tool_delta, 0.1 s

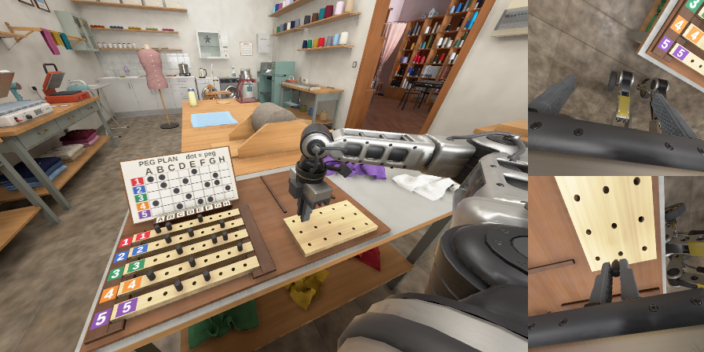R 107 347 344, 0 100 0, 36 0 -93, 12. L -357 255 14, 0 100 0, 81 0 59, 110. Base. Head -36 33. Camera 438, 0 55 84, 100 0 0

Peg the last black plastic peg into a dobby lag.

R448510500500500500488 B500500500
